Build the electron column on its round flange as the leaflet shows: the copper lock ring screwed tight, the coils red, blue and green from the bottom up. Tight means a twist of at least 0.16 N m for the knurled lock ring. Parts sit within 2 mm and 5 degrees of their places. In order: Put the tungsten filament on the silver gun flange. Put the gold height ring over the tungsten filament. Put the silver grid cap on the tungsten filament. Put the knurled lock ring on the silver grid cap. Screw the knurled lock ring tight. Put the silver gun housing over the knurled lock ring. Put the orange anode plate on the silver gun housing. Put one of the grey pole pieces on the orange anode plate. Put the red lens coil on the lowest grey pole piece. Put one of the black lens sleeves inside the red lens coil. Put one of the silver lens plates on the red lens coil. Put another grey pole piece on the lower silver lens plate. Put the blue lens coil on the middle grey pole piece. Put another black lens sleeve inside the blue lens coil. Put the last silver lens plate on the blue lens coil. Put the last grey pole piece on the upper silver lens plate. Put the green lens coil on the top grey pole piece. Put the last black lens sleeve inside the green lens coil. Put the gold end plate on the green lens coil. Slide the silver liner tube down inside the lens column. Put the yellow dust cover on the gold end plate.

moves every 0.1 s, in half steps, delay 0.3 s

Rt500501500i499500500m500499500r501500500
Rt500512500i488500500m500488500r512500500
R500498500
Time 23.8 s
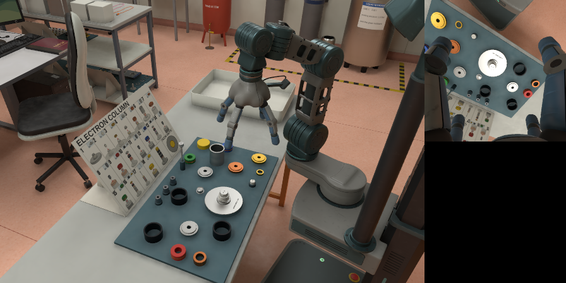C536 R526642458500600500439500420160t500407658i593500658m500593658r407500658e582604494

Rt500511499i489500499m500489499r511500499
Rt500511499i490500499m500490499r510500499
Rt500512500i489500500m500489500r511500500
Rt500512500i488500500m500488500r512500500
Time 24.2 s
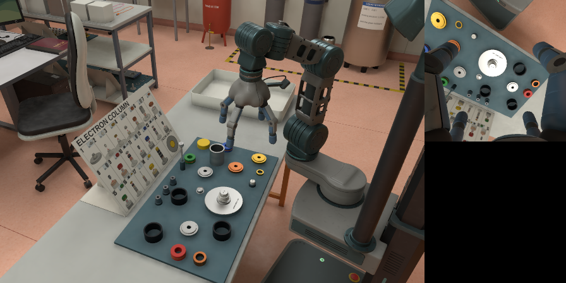C536 R526642458500600500439500420143t500419658i581500658m500581658r419500658e582604494

Rt500513500i488500500m500488500r512500500
Rt500512500i488500500m500488500r512500500
R500494500t500512500i488500500m500488500r512500500
R500480500t500512500i488500500m500488500r512500500e500482500
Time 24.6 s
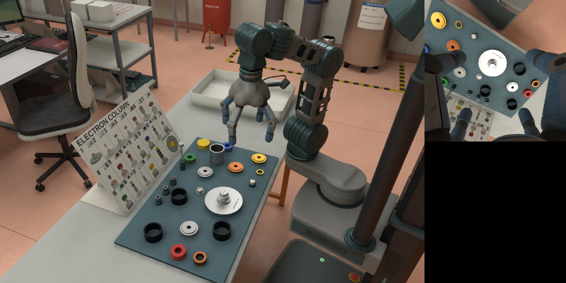C536 R526642458500600500439500420114t500435657i568500658m500568658r432500658e582604494

R500464500t500512500i488500500m500488500r512500500e500464500
R500452500t500512500i488500500m500488500r512500500e500454500
R500446500t500512500i488500500m500488500r512500500e496456497
R500452500t500512500i488500500m500488500r512500500e499456498
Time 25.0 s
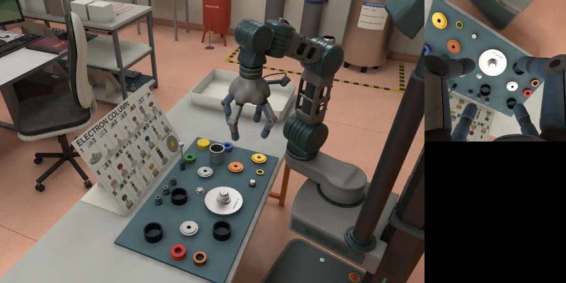C536 R526637458500600500439500420084t500451657i554500658m500554658r446500658e581601493

R500456500t500512500i487500500m500487500r513500500e500456500
R500464500t500512500i487500500m500487500r513500500e504456503
R500476500t500512500i487500500m500487500r513500500e505464504
Rt500505500i487500500m500487500r513500500
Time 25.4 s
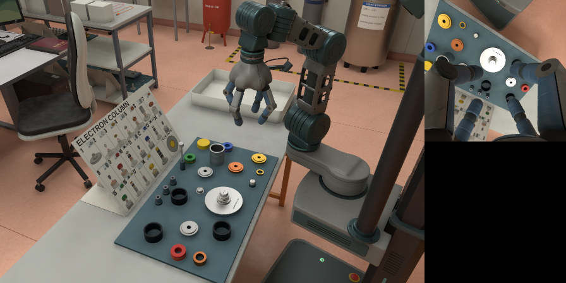C536 R526627458500600500440500420054t500466658i539500658m500539658r461500658e581592493

Rt500504500i494500500m500494500r506500500
Rt500501500
Rt500505498i495500497m500495497r505500497
Rt500501500i499500500m500499500r501500500
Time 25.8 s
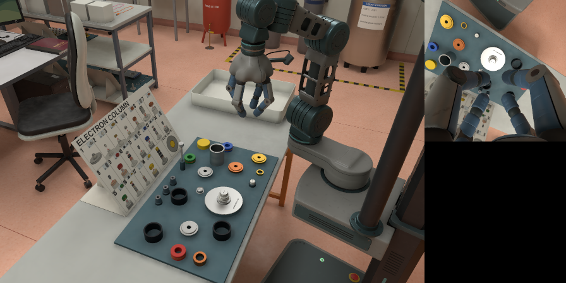C536 R526624458500600500439500420030t500476658i525500658m500525658r475500658e582587494

R501502502t500503499i495500498m500495498r505500498
R504514507500496500500t500505498i491500497m500491497r509500497
R508530516500494500500t500499501i500500501m500500501r500500501
R513554525500492500500
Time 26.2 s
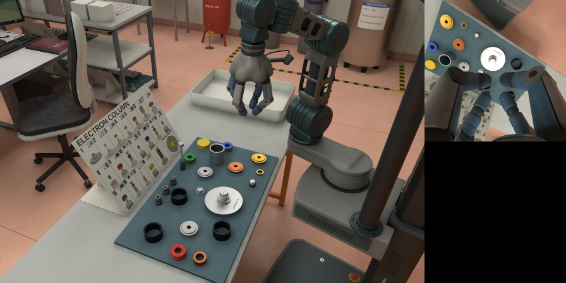C536 R526624458500600500439500420024t500479657i522500657m500522657r478500657e582587494

R515576530500492500500
R516590535500492500500
R516594537500492500500t500499500
R516596537500492500500
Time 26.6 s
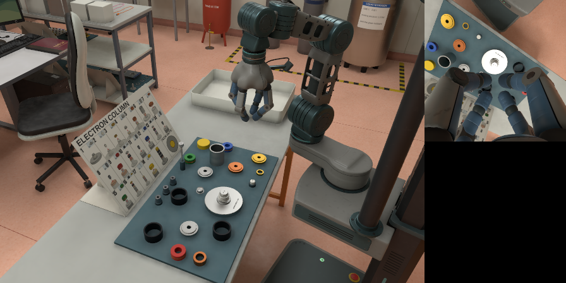C536 R528635462500600500444500417024t500478658i521500657m500521657r479500657e588587498

R517598534500492500500
R517598534498494501500
R516598532498494501500
R516598532501492502500
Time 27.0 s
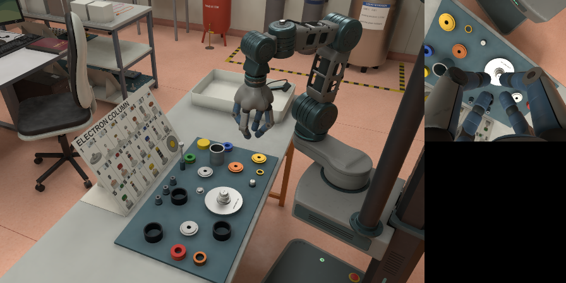C536 R531656469501600500449501414025t500478658i522500658m500522658r478500658e595588503

R515600530501492502500
R513600529500492500500
R512600528500492500500
R510596524500492500500
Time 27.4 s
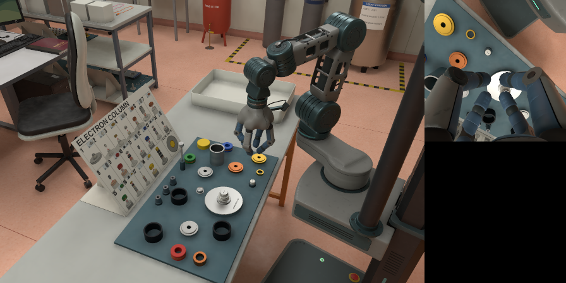C536 R535677476500600500453500412026t500477658i522500658m500522658r478500658e597588503

R509590518499494503500
R505570511499494503500e464508491
R503550505
R504524503
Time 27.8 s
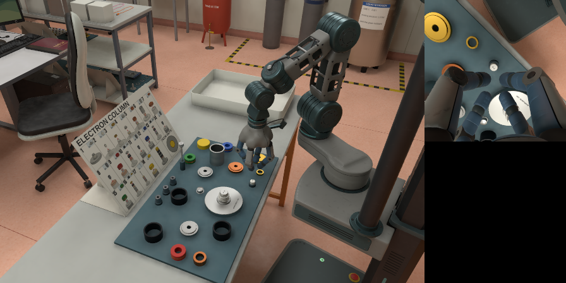C536 R537697481501600500458500409026t500477658i522500658m500522658r478500658e590587500

R497508499
R497500499500500500500
hold
hold
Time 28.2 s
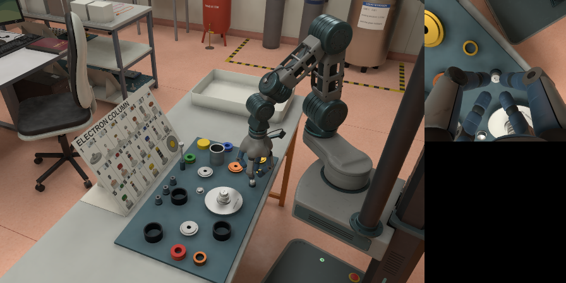C536 R538704482500600500460500408026t500477658i522500658m500522658r478500658e586588499

R499512498
R499526498
R499536498
R500538500t500506500i495500500m500495500r505500500
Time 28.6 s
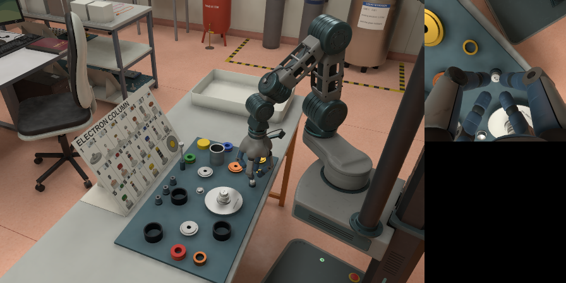C536 R537705481500600500460500408026t500477658i522500658m500522658r478500658e585588499

R500532500
R500522500t500506500i494500500m500494500r506500500
R500512500t500506500i494500500m500494500r506500500
Rt500501499i499500499m500499499r501500499
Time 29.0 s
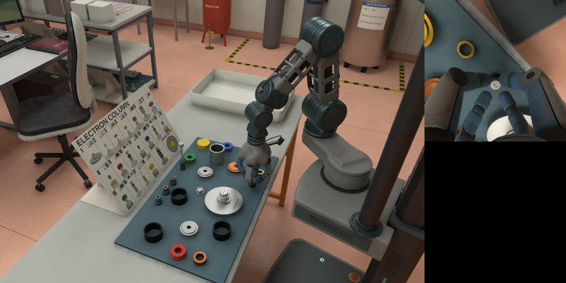C536 R537712481500600500460500408018t500482658i519500658m500519658r481500658e578590497

Rt500504498i494500497m500494497r505500497
Rt500507496i490500494m500489494r510500494
Rt500509495i487500493m500486493r513500493
Rr512500494
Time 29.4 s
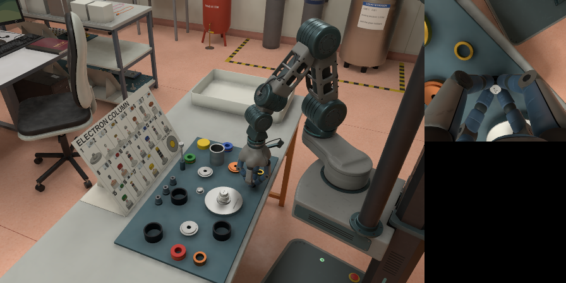C536 R537714481500600500460500408015t500484658i517500658m500517658r483500658e577590496

hold
R500492500i488500494
R500476500
R495464496
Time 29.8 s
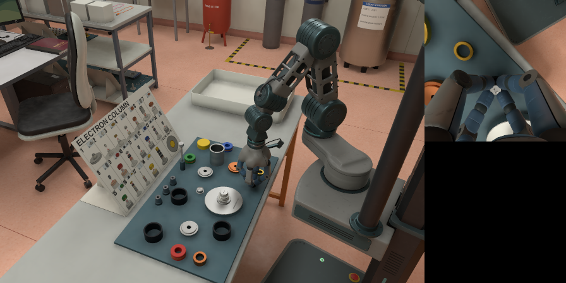C536 R537714481500600500460500408013t500485657i516500657m500517658r484500657e577590496

R486458487e525496510
R468456472e507500501
R449454457e486502489
R435454443e465504480
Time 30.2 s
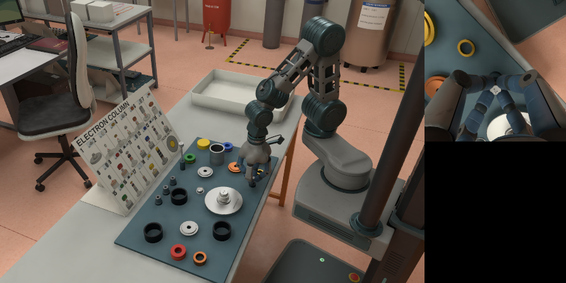C536 R536708480500600500460500408013t500485657i516500657m500517658r484500657e582589498

R427458436e455508474
R427464436
R430472442
R442488453t500507497
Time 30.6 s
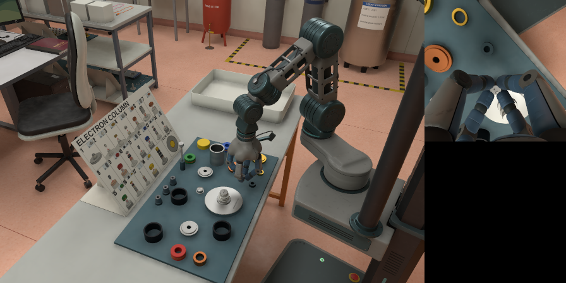C536 R524698470500600500460500408013t500485657i516500657m500517658r484500657e576590494

R464506469
R483512484
hold
hold
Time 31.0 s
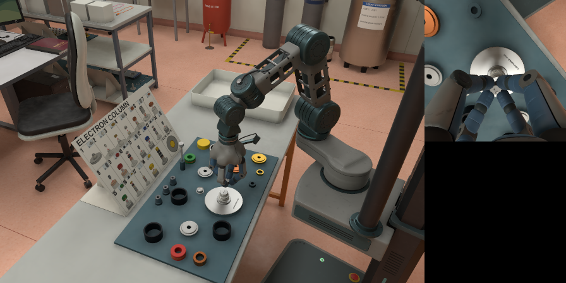C536 R512695460501600500460500408013t500485657i516500657m500517658r484500657e566592488

hold
R500510500
R500518500
R500520500
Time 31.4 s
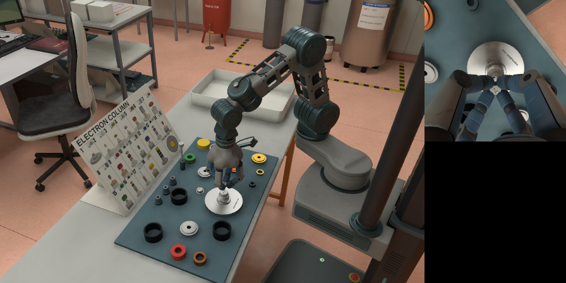C536 R511696459500600500460500408013t500485657i516500657m500517658r484500657e565593487

R500516500
hold
hold
hold
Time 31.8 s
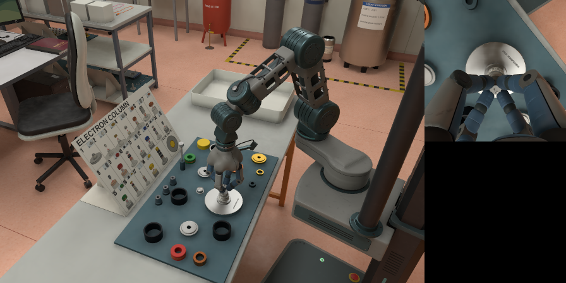C536 R511700459500600500460500408013t500485657i516500657m500517658r484500657e564594486

R500502500
hold
R500504500
R500506500
R500508500
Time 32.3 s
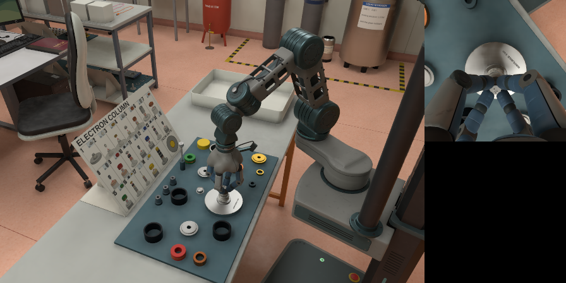C536 R511700459500600500460500408013t500485657i516500657m500517658r484500657e563594486

R500508500
hold
hold
hold
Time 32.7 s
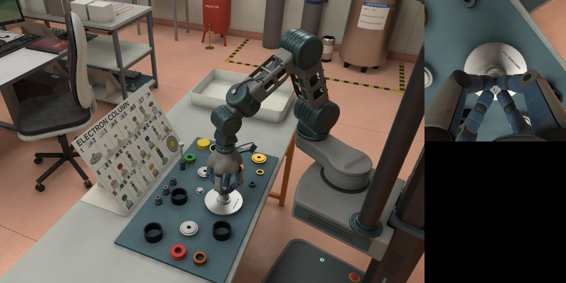C536 R511702459500600500460500408013t500485657i516500657m500517658r484500657e563594486

R500504500
R500506500i488501495m500486493r511501495
R501506502i488501495r511501495
Ri488501494r511501495
hold
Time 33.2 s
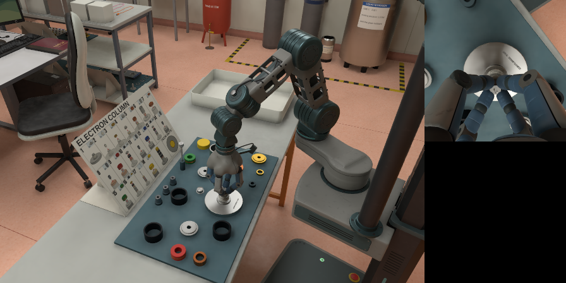C536 R511703459500600500460500408013t500485657i516500657m500517657r484500657e562594486

hold
Rt500504498i494501497m500493496r506501497
Rt500500501i500500501m500501500r501500500
Rt500498500i502500500m500502500r498500500
R502502499t500496500i504500500m500504500r496500500
Rt500494499i505500499m500505499r494500499
Rt500495500i505500500m500504500r495500500
Ri503500500m500502500r497500500
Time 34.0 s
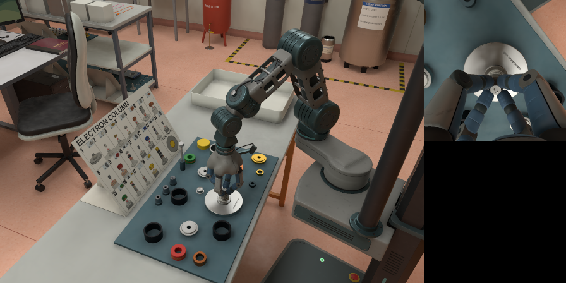C536 R511703459500600500460500408017t500483658i518500658m500519658r482500657e562594486

Ri501500500
R498492501
R500476500
R504462503
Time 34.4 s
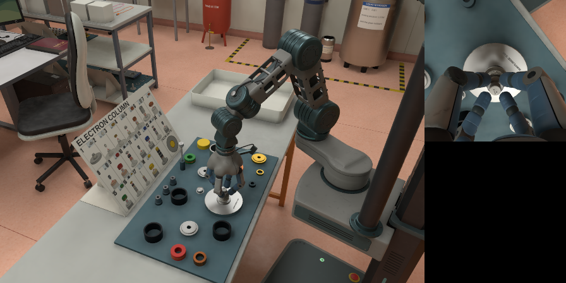C536 R511703459500600500460500408026t500478657i523500658m500523657r477500657e562594486

R506454508500502500500
R519460524500504500500
R538472543500504500500
R555486559500504500500
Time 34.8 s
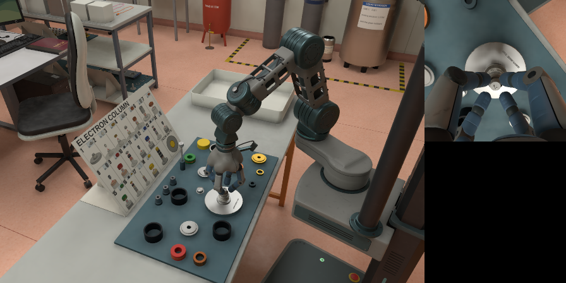C536 R512697459500600500460500408026t500477657i523500657m500523657r477500657e566592488

R563498571500504500500
R567508574500504500500
R568516575501504497500
R567522574501504497500
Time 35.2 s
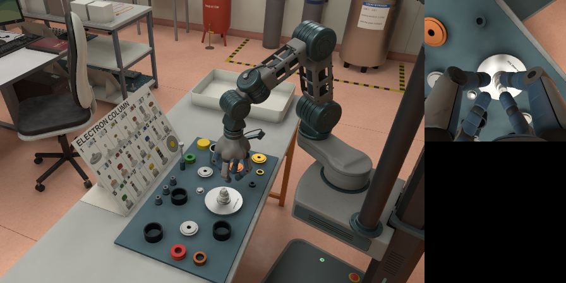C536 R520692469499600500457499410026t500477657i523500657m500523657r477500657e578589496

R564526573502506499500
R562530569500506500500
R561534566
R547536552500504500500
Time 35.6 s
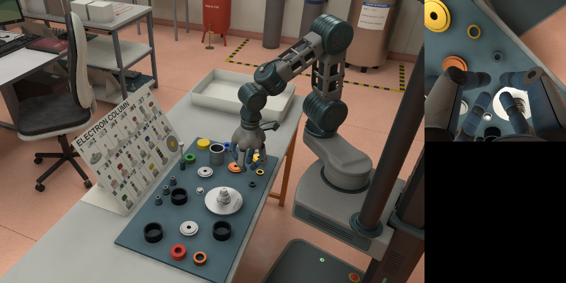C536 R534696484500600500455500411026t500477657i523500657m500523657r477500657e591588502

R528534533
R514526515502502499500
hold
hold
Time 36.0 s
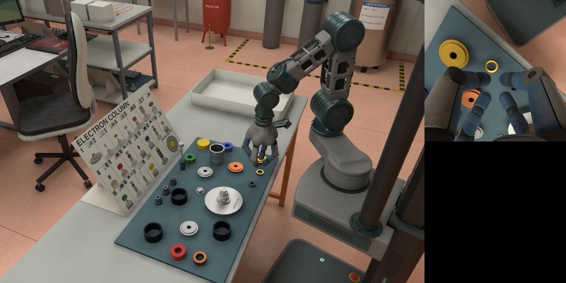C536 R545703496499600499452499413026t500477657i523500657m500523657r477500657e597588504

Re505510497
hold
R498502501
R497514499
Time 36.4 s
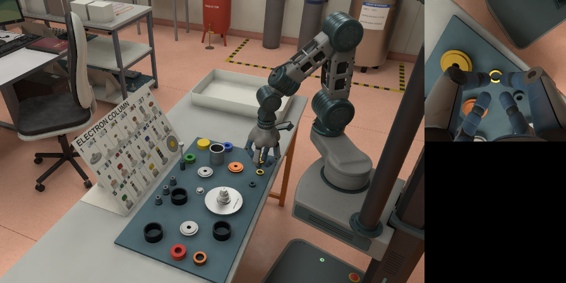C536 R546705497500600500451500413026t500477657i523500657m500523657r477500657e596588504

R499526498
R499536498e469508496
R500538500e470514498
R500532500
R500522500
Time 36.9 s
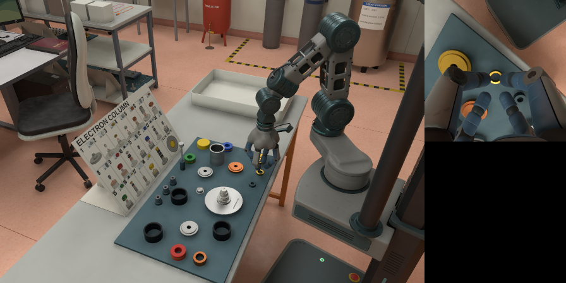C536 R546709497500600500451500413026t500477657i523500657m500523657r477500657e591589503

R502512499
hold
hold
Rt500505500i495500500m500495500r504500500
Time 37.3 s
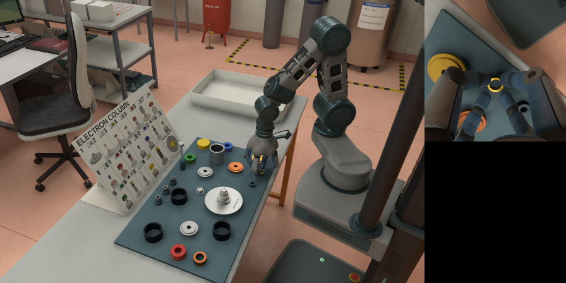C536 R546715497500600500451500413026t500477657i523500657m500523657r477500657e586591503

hold
Rt500505500i495500500m500495500r504500500
Rt500499500i500500499m500501500r505500500
Rt500503499i495500498m500496498r503500499
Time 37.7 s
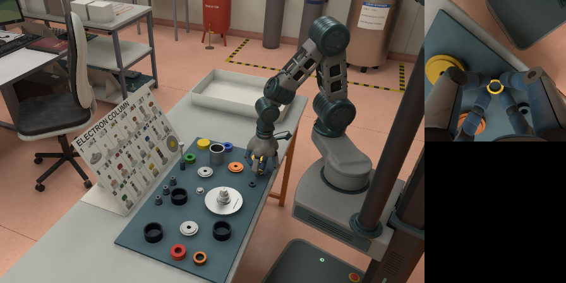C536 R546715497500600500451500413022t500480658i521500658m500521657r479500657e587591503

Rt500506497i491500496m500491496r507500497
Rr506500496
hold
Rt500503499i495500498m500495498r505500498
